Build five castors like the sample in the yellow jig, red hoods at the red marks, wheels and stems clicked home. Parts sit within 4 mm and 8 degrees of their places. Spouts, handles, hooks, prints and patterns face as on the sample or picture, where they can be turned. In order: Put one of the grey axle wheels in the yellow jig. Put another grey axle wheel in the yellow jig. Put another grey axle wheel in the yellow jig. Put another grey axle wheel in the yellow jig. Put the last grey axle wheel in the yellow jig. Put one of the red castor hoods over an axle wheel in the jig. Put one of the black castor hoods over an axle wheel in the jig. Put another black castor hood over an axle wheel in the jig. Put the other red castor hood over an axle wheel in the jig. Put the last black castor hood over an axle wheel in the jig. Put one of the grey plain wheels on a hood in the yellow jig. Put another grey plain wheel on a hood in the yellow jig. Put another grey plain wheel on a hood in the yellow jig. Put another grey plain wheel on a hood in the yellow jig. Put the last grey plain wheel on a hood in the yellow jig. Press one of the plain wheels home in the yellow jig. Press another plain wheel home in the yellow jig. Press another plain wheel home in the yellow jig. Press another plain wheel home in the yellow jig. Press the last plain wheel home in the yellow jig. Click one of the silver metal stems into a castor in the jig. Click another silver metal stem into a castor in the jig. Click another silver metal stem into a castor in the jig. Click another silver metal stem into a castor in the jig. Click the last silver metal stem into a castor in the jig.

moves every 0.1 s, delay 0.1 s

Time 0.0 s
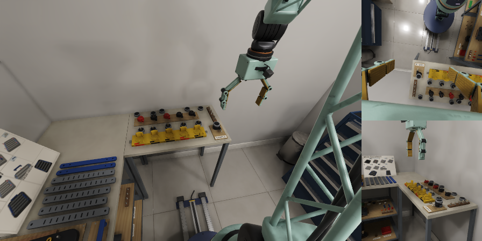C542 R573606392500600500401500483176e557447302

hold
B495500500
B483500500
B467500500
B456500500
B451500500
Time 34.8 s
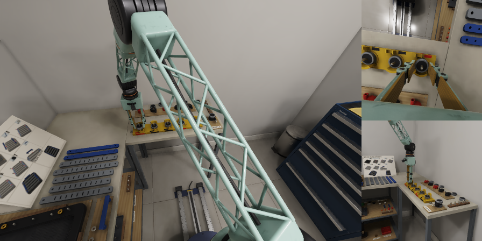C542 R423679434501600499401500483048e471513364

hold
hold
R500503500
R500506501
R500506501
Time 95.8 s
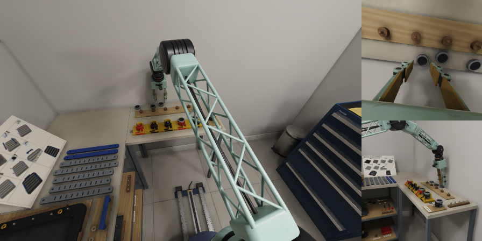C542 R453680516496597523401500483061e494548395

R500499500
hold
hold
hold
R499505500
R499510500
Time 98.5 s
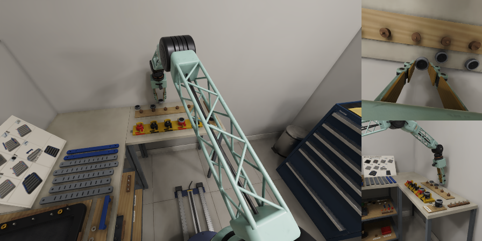C542 R454675514495597525401499483048e495543393

R513484456
R515493450
R515500448498500499500
R515500448
R516500448
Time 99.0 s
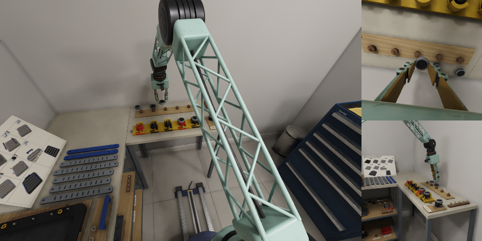C542 R460666492495596526401499483048e498516380

R516501448
R516501448
R516501448
R516500449
R515502450
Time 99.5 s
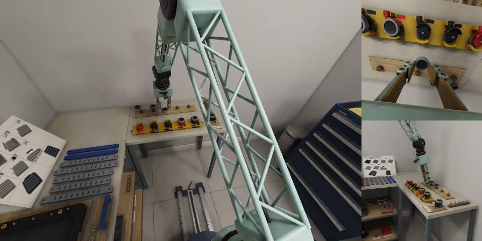C542 R468666465495596526401500483048e502498368

R513504456
R510507465
R507511479
R503512490
R501509498
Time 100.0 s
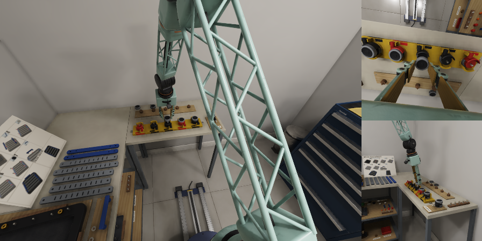C542 R474669445496597525401500483048e503491362

hold
R500500500
hold
hold
hold
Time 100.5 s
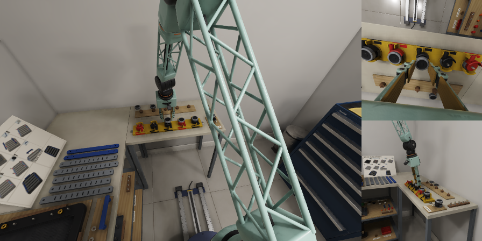C542 R474671444496597524401500483048e503491362

R500502500
R500504500
R500506500
R500507500
R500507500
R500507500
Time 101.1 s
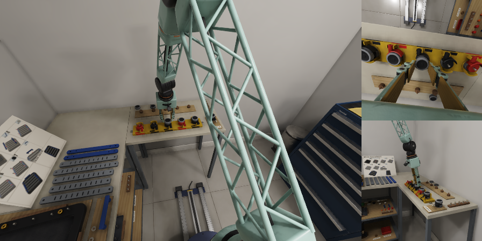C542 R474673444496597524401500483048e502493363

R500504500
hold
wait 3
R500501500500500500513
hold
hold
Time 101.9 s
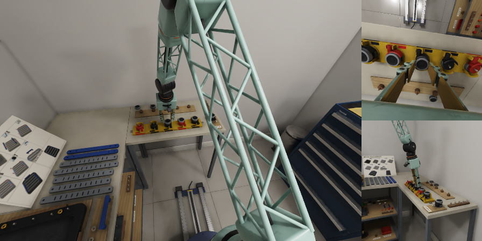C542 R474675444496597524401500483048e502494364

hold
hold
R500499500
hold
hold
hold
